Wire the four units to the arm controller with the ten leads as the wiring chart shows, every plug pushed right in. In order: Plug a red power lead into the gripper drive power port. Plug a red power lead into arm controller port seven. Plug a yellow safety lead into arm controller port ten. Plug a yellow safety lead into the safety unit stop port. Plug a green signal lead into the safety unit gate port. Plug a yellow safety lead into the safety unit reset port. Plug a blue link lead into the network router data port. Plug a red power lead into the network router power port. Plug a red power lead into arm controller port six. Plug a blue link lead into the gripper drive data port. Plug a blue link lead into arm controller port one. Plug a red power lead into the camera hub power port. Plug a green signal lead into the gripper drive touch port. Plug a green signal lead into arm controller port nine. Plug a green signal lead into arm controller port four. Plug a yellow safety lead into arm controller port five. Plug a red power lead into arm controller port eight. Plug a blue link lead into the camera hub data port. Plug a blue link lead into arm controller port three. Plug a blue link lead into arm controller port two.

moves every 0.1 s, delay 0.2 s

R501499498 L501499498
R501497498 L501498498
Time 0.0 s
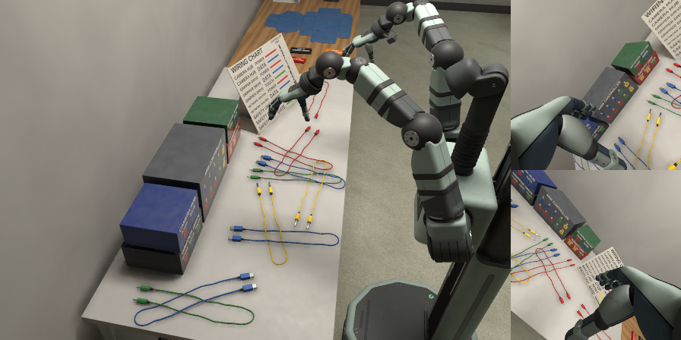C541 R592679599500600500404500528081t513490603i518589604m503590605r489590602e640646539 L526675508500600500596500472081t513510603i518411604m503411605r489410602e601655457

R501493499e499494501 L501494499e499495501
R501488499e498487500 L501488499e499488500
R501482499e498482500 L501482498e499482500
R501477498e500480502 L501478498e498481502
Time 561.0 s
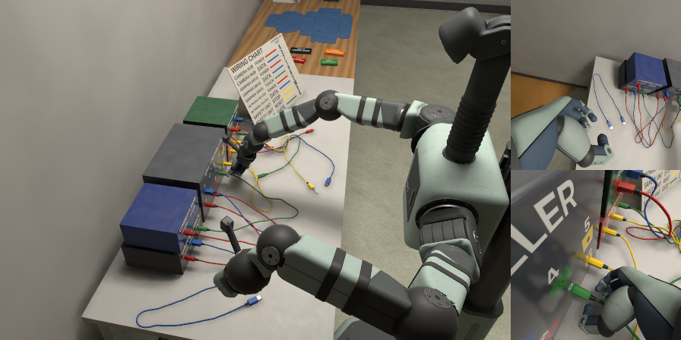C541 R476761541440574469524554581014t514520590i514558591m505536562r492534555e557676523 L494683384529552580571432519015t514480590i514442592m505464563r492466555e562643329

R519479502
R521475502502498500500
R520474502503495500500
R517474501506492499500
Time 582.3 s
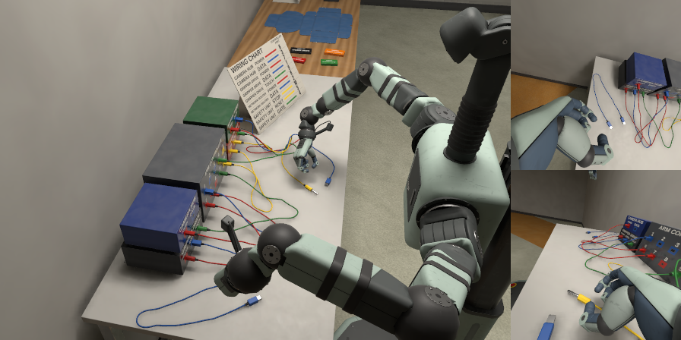C541 R549759540538582458426500433008t514524589i515555590m505536561r492534555e592669556 L494683384529552580571432519015t514480590i514442592m505464563r492466555e562643329

R496522494
R500518498t500499500
R501514499
R501509499
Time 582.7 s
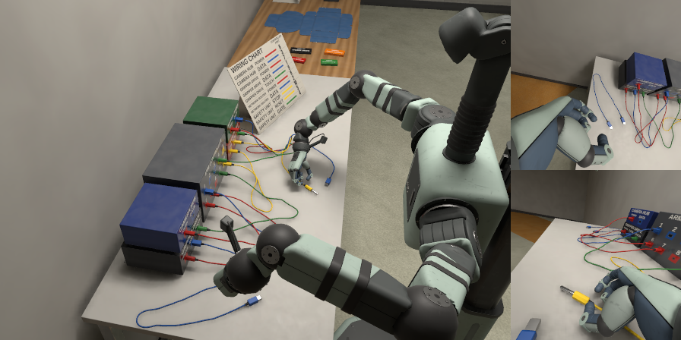C541 R546768537539582458426500432011t514523590i514557591m505536562r492534556e588677555 L493683384529552580571432519015t514480590i514442592m505464563r492466555e562643329

R501505500
hold
hold
hold
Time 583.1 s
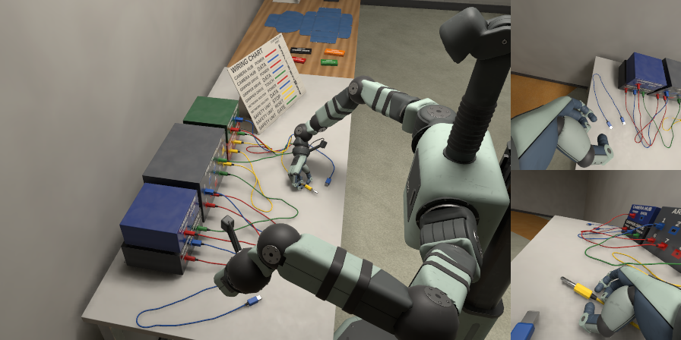C541 R546772537539582458426500432012t514522590i514557591m505536562r492534556e588681554 L494683384529552580571432519015t514480590i514442592m505464563r492466555e562643329

R501501499
hold
R501501500r500499500
hold
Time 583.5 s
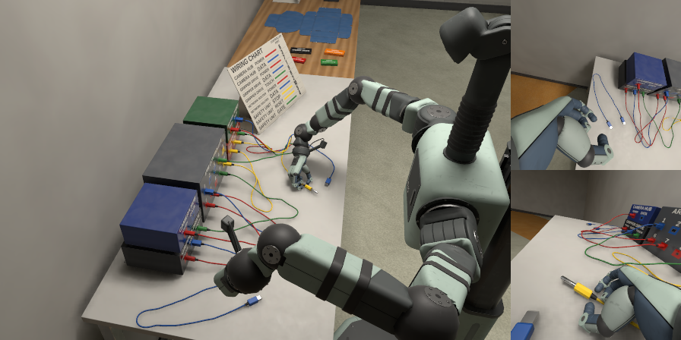C541 R546772537539582458426500432012t514522590i514556591m505536562r492534556e588681554 L494683384529552580571432519015t514480590i514442592m505464563r492466555e562643329

hold
Ri500501501r500500499
R501500499
R501499499t499500501
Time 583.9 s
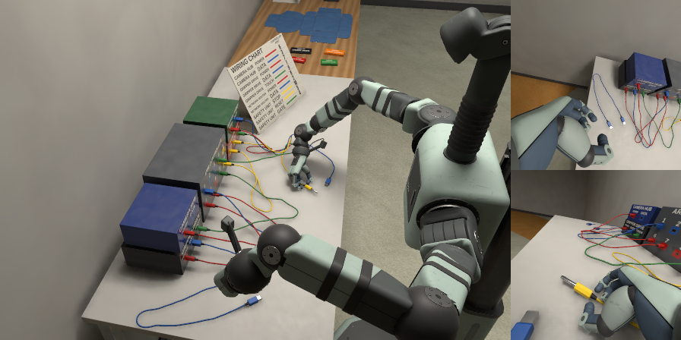C541 R546772537539582458426500432012t515522590i514556591m505536562r492533556e588682554 L494683384529552580571432519015t514480590i514442592m505464563r492466555e562643329

R501498500t500503500i500497500
Rt500505500i500495500
Rr500500501
Rt500503500i500495500
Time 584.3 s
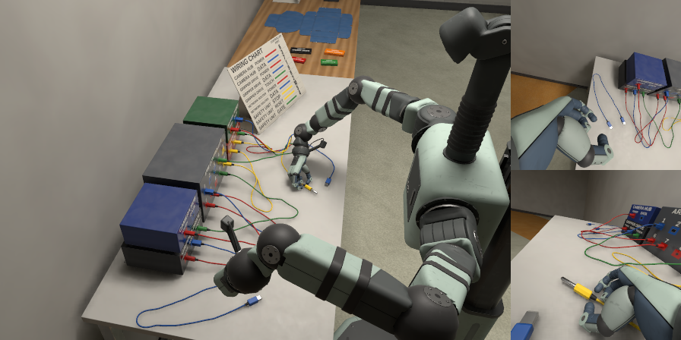C541 R546772537539582458426500432010t514523591i514555592m505536562r492533555e588681554 L494683384529552580571432519015t514480590i514442592m505464563r492466555e562643329

Ri501495500
Rt500502500i501495500
Rt500502500i501495500
Rt500503500i500495500
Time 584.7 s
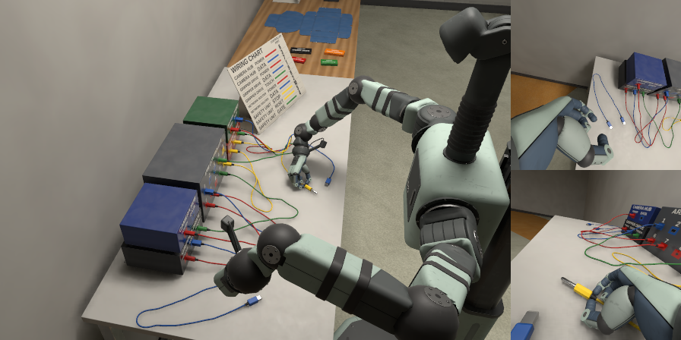C541 R546772537539582458426500432002t515527591i516548592m505536562r492533556e588681554 L494683384529552580571432519015t514480590i514442592m505464563r492466555e562643329

Rt500500499i500499499
Rt501504498i501496498m500500499r500501499
Rt501507497i502493496m500500497r500500497
Rt501507497
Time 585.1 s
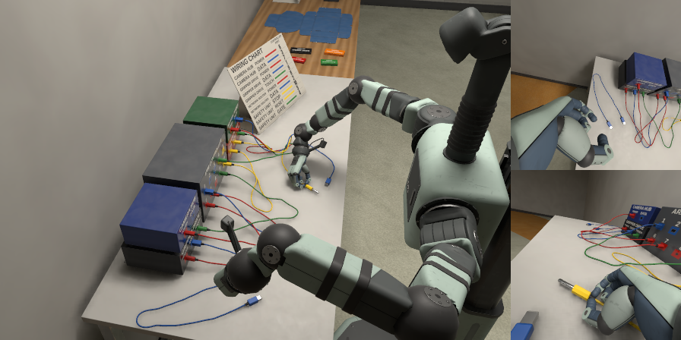C541 R546772537539582458426500432000t515529590i516545591m505536562r492534556e588681554 L494683384529552580571432519015t514480590i514442592m505464563r492466555e562643329

R501498499t501507497m500500497r500500498
R501495499i500493496m500500497r500500498
R501489500t501508496r500500498
R501482500i498493496m500500497r500500498
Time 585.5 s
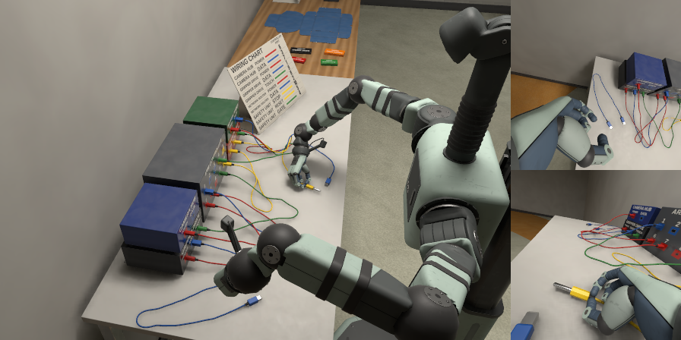C541 R546771537539582458426500432000t515529590i518545592m506536559r492534553e588681554 L494683384529552580571432519015t514480590i514442592m505464563r492466555e562643329

R501479500r500500498
R501481499m500500497r500500498
R501487499t502505498i500495498r500501498
Rm500501498r500501498
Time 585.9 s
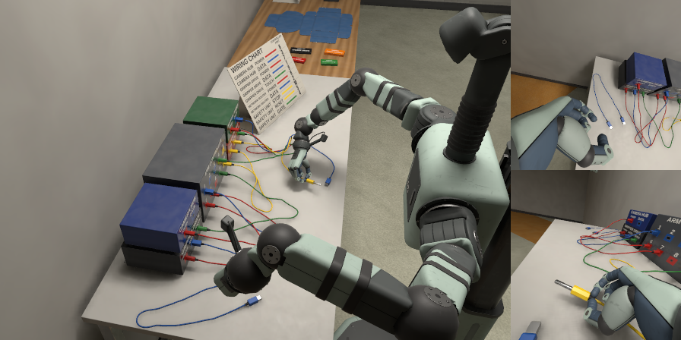C541 R546763537539582458426500433000t513530590i516544592m506536555r492534550e589673555 L494683384529552580571432519015t514480590i514442592m505464563r492466555e562643329

hold
Rt501506498r500501499
R501499500
R501499498500501500500t502507497i501494496r500501499
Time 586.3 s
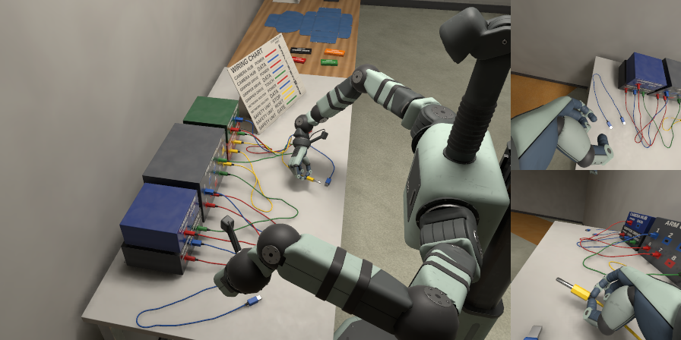C541 R546762537539582458426500433000t514529591i516544592m506537553r492535548e589672555 L494683384529552580571432519015t514480590i514442592m505464563r492466555e562643329

R500498495500503500500
R499497490500507500500
R498497484500511500500
R498497480500513500500
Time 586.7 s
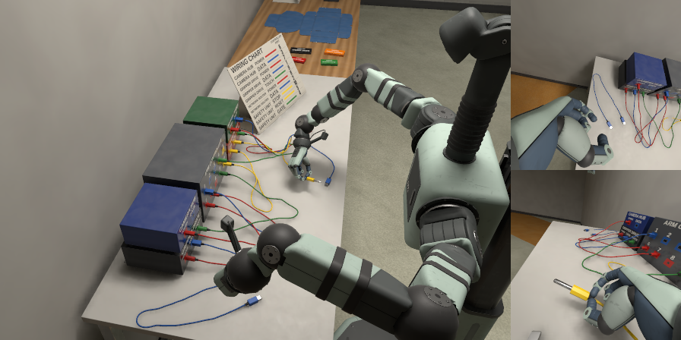C541 R545761536537582456424500435000t514530591i518544592m506537553r492536547e590671555 L494683384529552580571432519015t514480590i514442592m505464563r492466555e562643329

R498496478500514501500e515493506
R497496478500514501500t501506497i499495497
R496496478500514500500
R495496479500514499500
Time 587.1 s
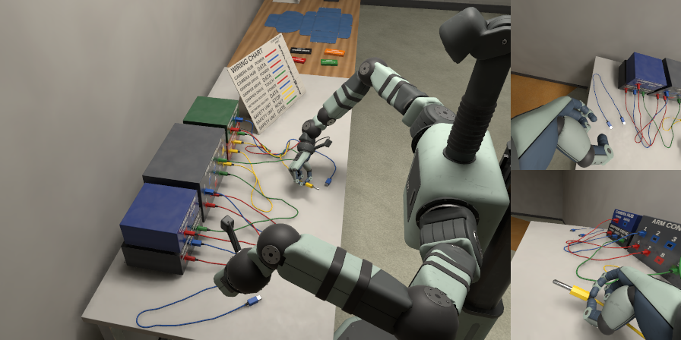C541 R544760526527582450412500452000t514529591i518544592m506537553r492536547e595667557 L494683384529552580571432519015t514480590i514442592m505464563r492466555e562643329

R492495480500514499500
R489495481500513499500
R488495482500512498500
R487494482500512498500i501494497
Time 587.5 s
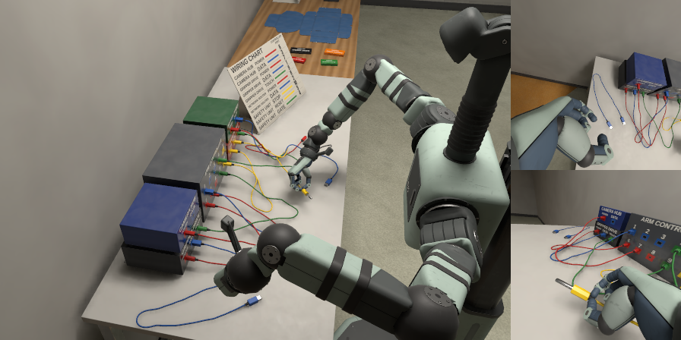C541 R539759516516582445403502474000t513530591i516544592m506537553r492536547e599665559 L494683384529552580571432519015t514480590i514442592m505464563r492466555e562643329

R487494482500513498500t502507497
R487494484501513498500i500494496
R488494488500513498500
R490491495499514498500i500493496
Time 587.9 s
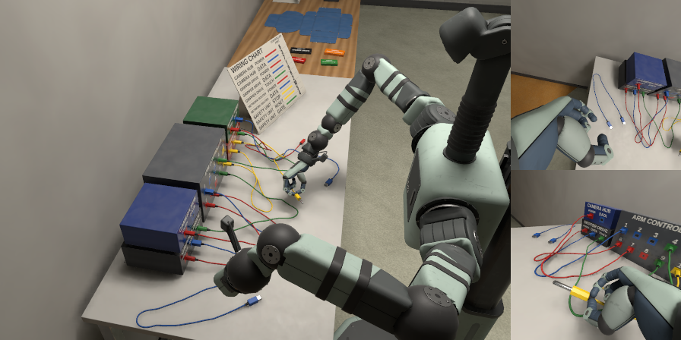C541 R532756509508582443400506494000t513530591i517544592m506537553r492536547e596664558 L494683384529552580571432519015t514480590i514442592m505464563r492466555e562643329

R493490503499516498500t502508496
R494489509499517499500
R495489512499517499500
R495488512498517498500
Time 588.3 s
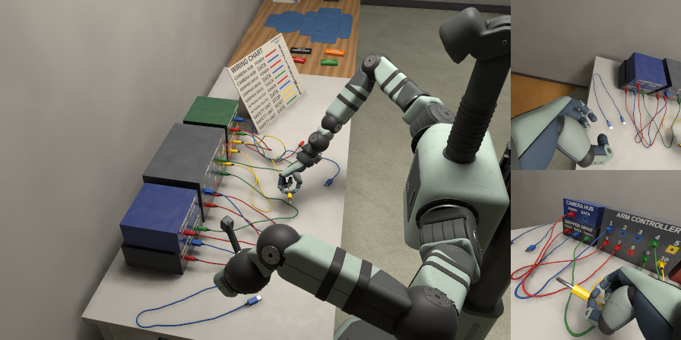C541 R528753508499581441401509514000t513530591i516544592m506537553r492536547e596663558 L494683384529552580571432519015t514480590i514442592m505464563r492466555e562643329

R495488512498518498500
R495488511499518499500
R495488512499517499500
R495488512498517498500
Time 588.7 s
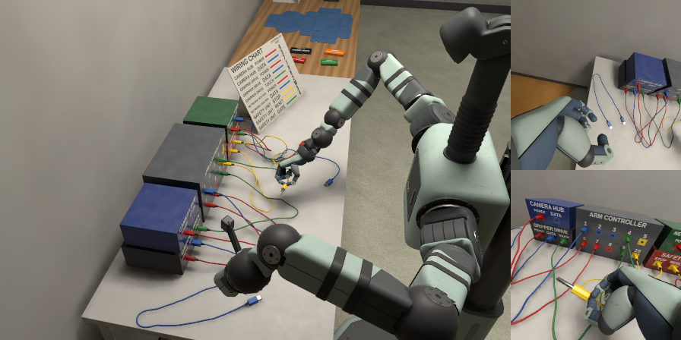C541 R525748514485580441409512540000t513530591i516544592m506537553r492536547e601661559 L494683384529552580571432519015t514480590i514442592m505464563r492466555e562643329

R494488512498518498500e500493499
R494489511499517498500e497494498
R495490512499517499500e494492496
R494490513498518499500e491491495
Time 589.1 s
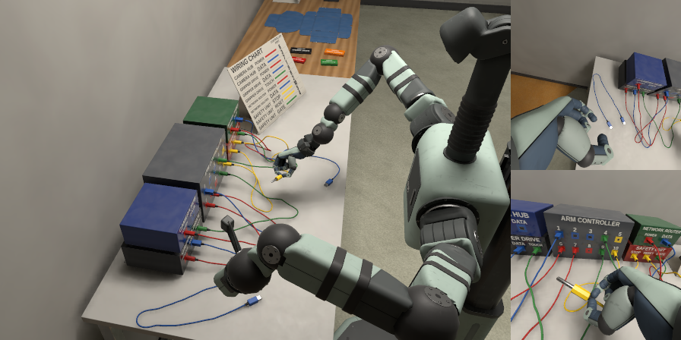C541 R522743519471579445424516563000t513530591i516544592m506537553r492536547e602658559 L494683384529552580571432519015t514480590i514442592m505464563r492466555e562643329

R494492515498518499500e489491494
R494494516499517499500e489491494
R494494516499517500500
R494493516498518500500
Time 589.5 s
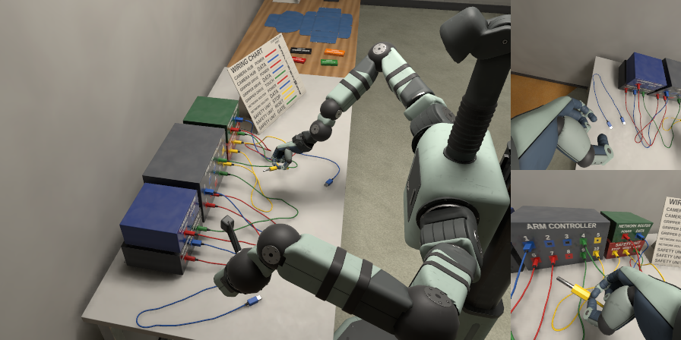C541 R518740526459578453444519580000t513530591i516544592m506537553r492536547e599654557 L494683384529552580571432519015t514480590i514442592m505464563r492466555e562643329

R494494516498518499500
R494494516498518499500
R494494516498517499500
R493495516499517500500
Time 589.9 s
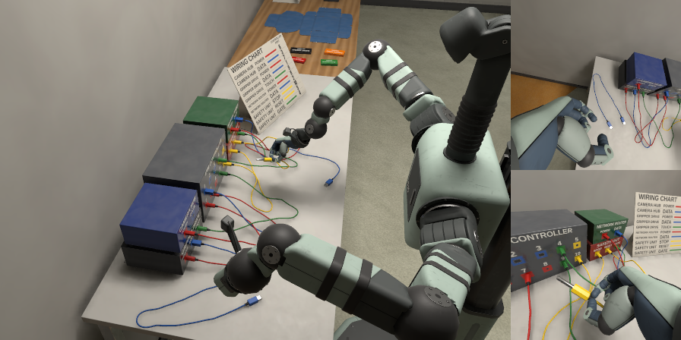C541 R514737535447578465471522593000t513530591i516544592m506537553r492536547e592650553 L494683384529552580571432519015t514480590i514442592m505464563r492466555e562643329

R492498516499517500500
R488502515499516499500i501493495
R485508514499514499500
R482513513499513500500
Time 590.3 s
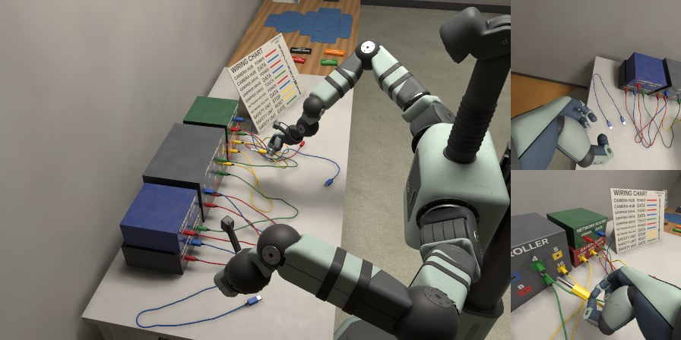C541 R510736542441578478496524597000t513530591i517544592m506537553r492536547e584649547 L494683384529552580571432519015t514480590i514442592m505464563r492466555e562643329

R481515512500513501500
R481514511500512500500t502506497i499495497
R481512510500509500500
R482509509500506500500
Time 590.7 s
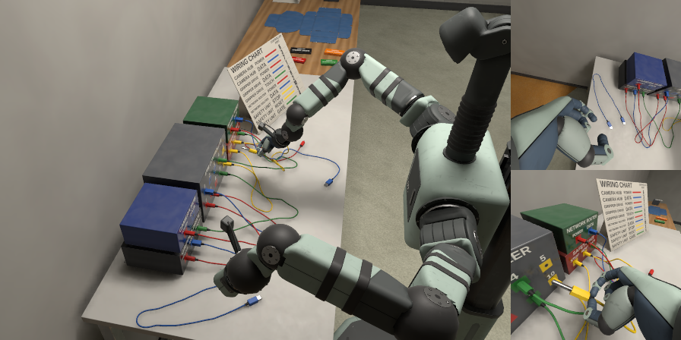C541 R500742548438578490515524596000t513530591i518543592m506537553r492536547e573654540 L494683384529552580571432519015t514480590i514442592m505464563r492466555e562643329

R483506506
R486503504
R491502503
R495500502
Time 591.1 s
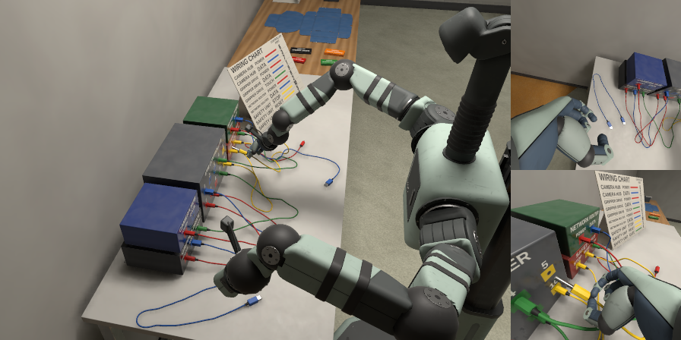C541 R492746551438578493520524595000t513530591i517543592m506537553r492536547e567659535 L494683384529552580571432519015t514480590i514442592m505464563r492466555e562643329

hold
hold
hold
hold
hold
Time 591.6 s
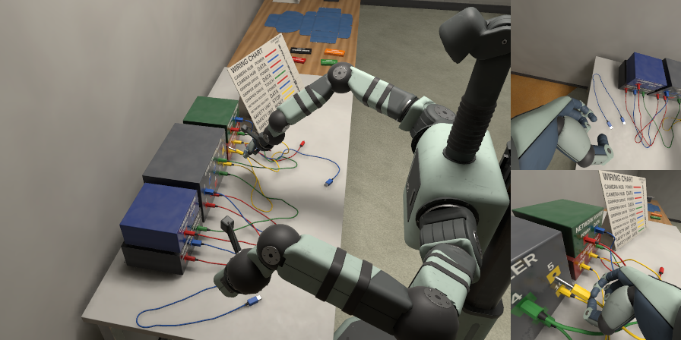C541 R491746551437578493520524595000t513530591i517543592m506537553r492536547e566660534 L494683384529552580571432519015t514480590i514442592m505464563r492466555e562643329

R502500501
R502500502
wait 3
R501502501500501498500
R500504503499501496500
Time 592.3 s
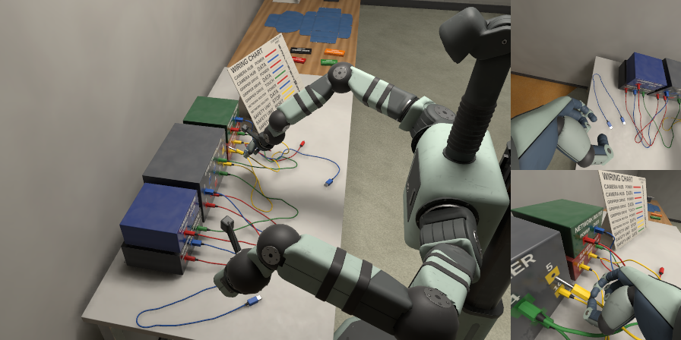C541 R491746552437578493520524595000t513530591i517543592m506537553r492536547e566660535 L494683384529552580571432519015t514480590i514442592m505464563r492466555e562643329

R499507505499501494500
R498509507499502492500
R499509506498502492500
R500506504498501494500
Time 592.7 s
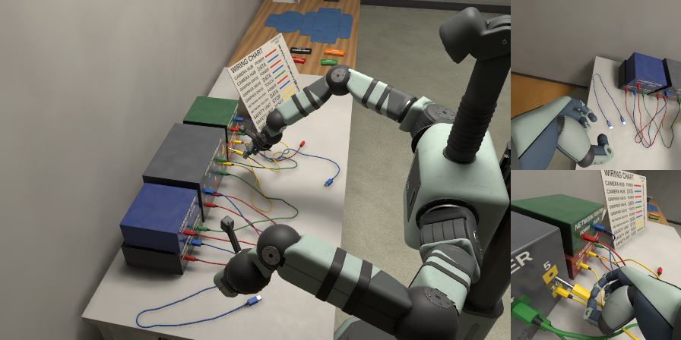C541 R491748553442581493522524594000t513530591i517543592m506537553r492536547e564662533 L494683384529552580571432519015t514480590i514442592m505464563r492466555e562643329

hold
hold
hold
R498499501
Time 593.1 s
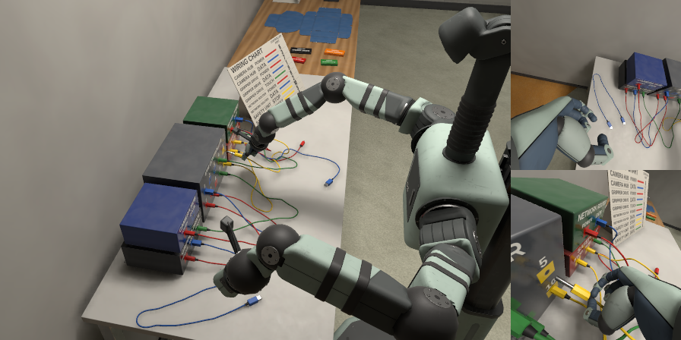C541 R490751555449586492526524594000t513530591i517543592m506537553r492536547e561665529 L493683384529552580571432519015t514480590i514442592m505464563r492466555e562643329

R494499502
R494499501
R495499501
R496498501
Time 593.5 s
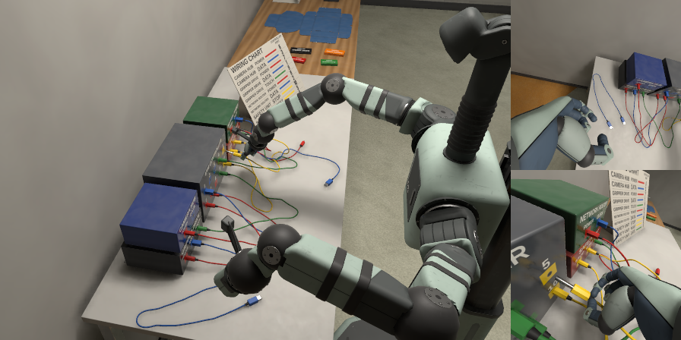C541 R488751555449586492526524594000t513530591i517543592m506537553r492536547e560666528 L494683384529552580571432519015t514480590i514442592m505464563r492466555e562643329

R497498501
hold
hold
hold
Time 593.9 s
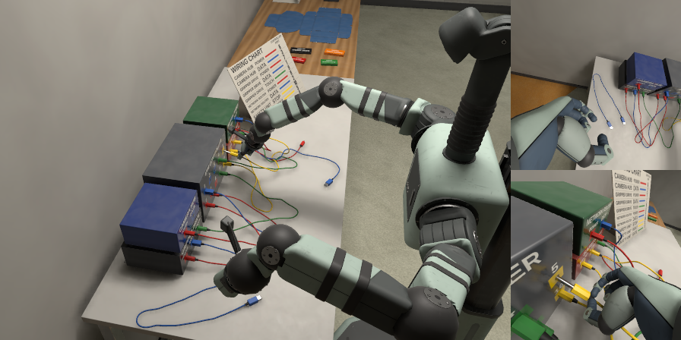C541 R486750555449586492526524594000t513530591i517543592m506537553r492536547e559667526 L494683384529552580571432519015t514480590i514442592m505464563r492466555e562643329

R502498500
R502495500501501501500
R502493500
R502492499500500501500
R501492499500500502500
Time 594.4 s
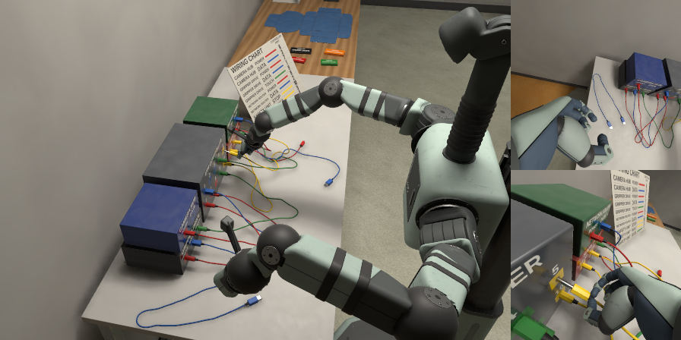C541 R486749555449585494527523594000t513530591i517543592m506537553r492536547e559667526 L494683384529552580571432519015t514480590i514442592m505464563r492466555e562643329

R501493499
R501493499
R500494500500500501500
R501496500
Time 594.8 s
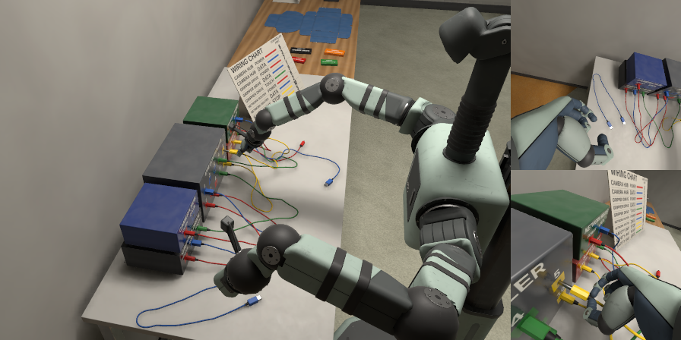C541 R486746555447585494526523594000t514530591i517544592m506537553r492536547e560664527 L494683384529552580571432519015t514480590i514442592m505464563r492466555e562643329

hold
hold
hold
R498500501t502510495i501491494m500500501r500500501
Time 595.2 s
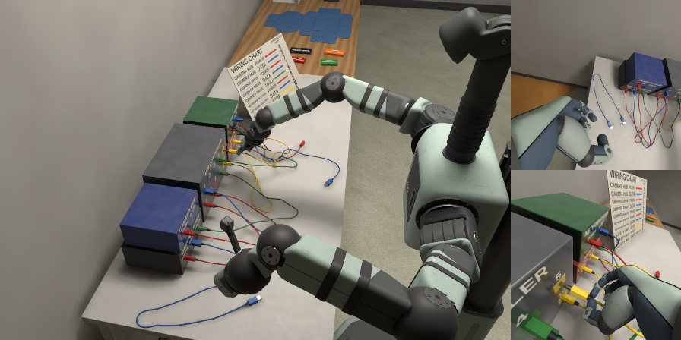C541 R485745555447584494526524594000t514530591i517544592m506537553r492536547e560663527 L494683384529552580571432519015t514480590i514442592m505464563r492466555e562643329

R495500501t502514492i501487491
R493499501t503515492
R491499502t503516491i503486490m500500499r500500499
R490500503t504518489i504484488
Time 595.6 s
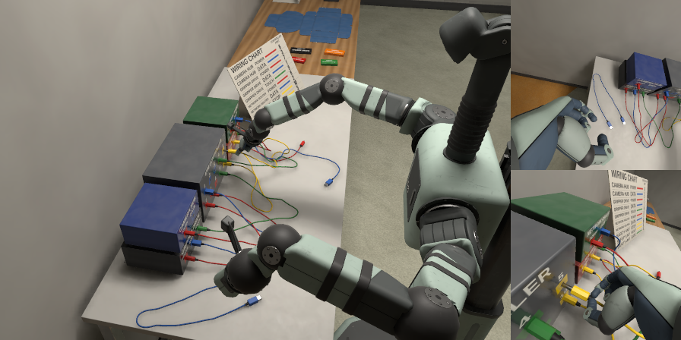C541 R484745555447584494527524593000t513530591i516544592m506537554r492536548e559664526 L494683384529552580571432519015t514480590i514442592m505464563r492466555e562643329

R492500502t504520487i504482485
Rt506521486i505480484
Rt506523484i505479482
hold
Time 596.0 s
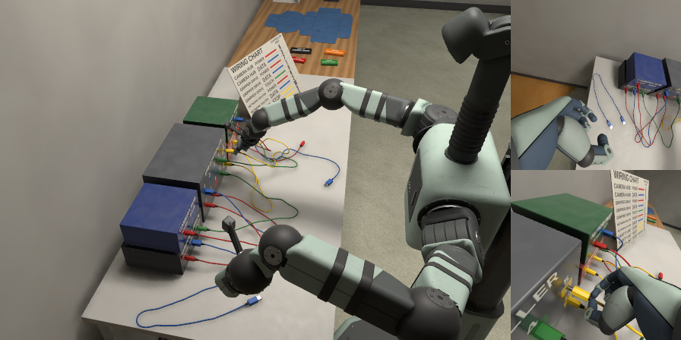C541 R482745555447585494527523593000t512530591i516544593m506537553r492536547e557667523 L494682384529552580571432518015t514480590i514442592m505464563r492466555e562643329

hold
R494500502500500502500
R492501502
R489501503500500502500
R487501503
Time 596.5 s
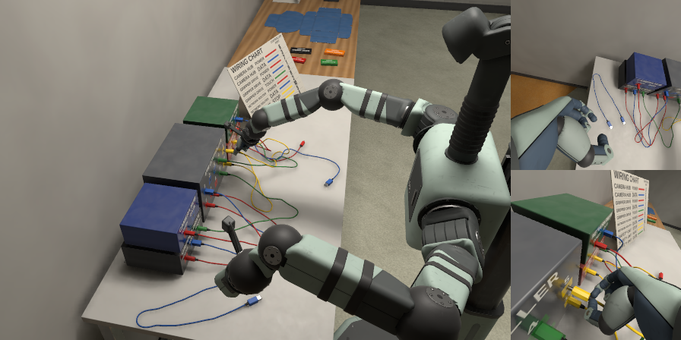C541 R482745555446584494527523593000t512530591i516544593m506537553r492536547e557667523 L494683384529552580571432518015t514480590i514442592m505464563r492466555e562643329

R489501502
R490501502
hold
hold
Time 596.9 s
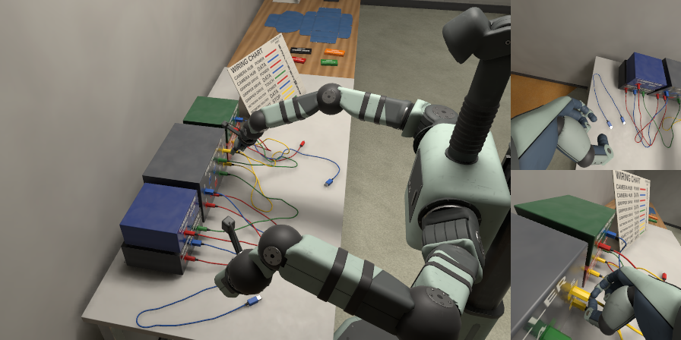C541 R479745556446584494527524593000t512530591i516544592m506537553r492536547e556670521 L494683383529552580571432518015t514480590i514442592m505464563r492466555e561643329

hold
R497500502
R501500501
R502500500t504516489i503486488m500500502r500500502
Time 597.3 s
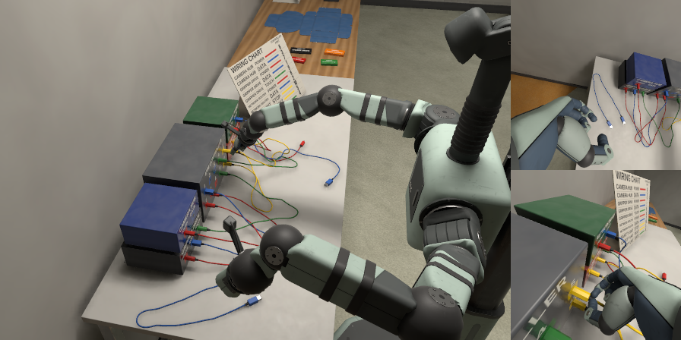C541 R479745556446584494527524593000t512530591i516544592m506537553r492536547e556671520 L495682383529552580571432518015t514480590i514442592m505464563r492466555e561643329

Rt502503497i500501496m500499506r500498505
Rt502492500i499512499m500500507r500499506
Rt502489501i498514500m500501506
Rt501489501i498512501m500500504r500499504
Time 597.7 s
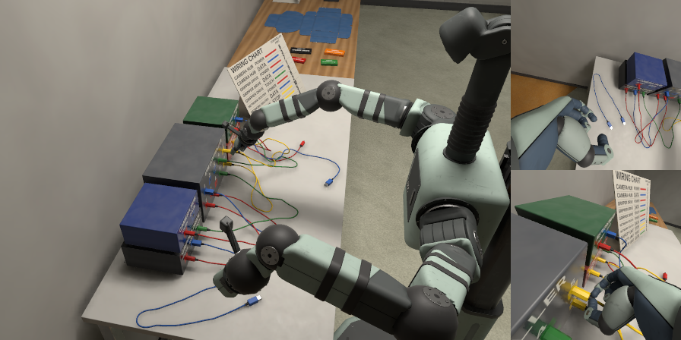C541 R479745556445583494526524594000t512531590i516545592m506537555r492535549e557668522 L493683384529552580571432519015t514480590i514442592m505464563r492466555e562643329

R503499501t500494500i499505500r500499503
Rt500499500i500501500
L502499501
R505496500 L503502504499502502500
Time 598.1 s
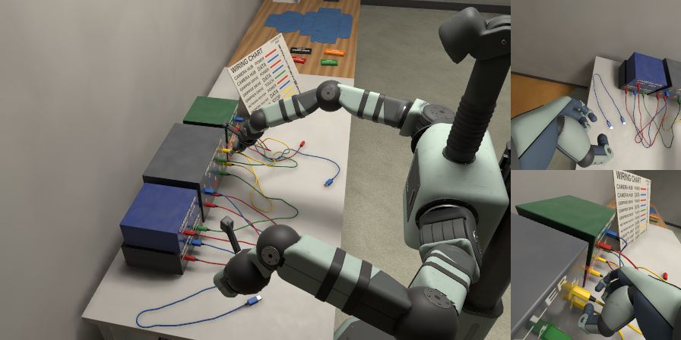C541 R479745556445583494526524594015t514520591i514559591m506537562r492534555e557668522 L494683384529552580571432519015t514480590i514442592m505464563r492466555e562643329

R509491500 L504505508498504503500
R514484499 L507510515496507505500
R518478498 L511516523494509508500
R520475498499498501500 L514522530494510509500
